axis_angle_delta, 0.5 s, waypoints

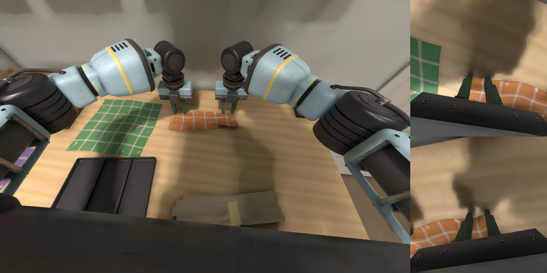R 633 -48 14, 0 0 -100, 6 -100 0, 27. L 616 143 14, 0 0 -100, 6 -100 0, 27. Base. Head 5 55. Camera 207 6 432, 57 5 -82, 9 -100 0

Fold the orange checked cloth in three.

right position: 0.0 0.1 -0.3; gripper: 2.4
left position: 0.0 -0.1 -0.3; gripper: 2.3
base: 0.0 0.0 0.0
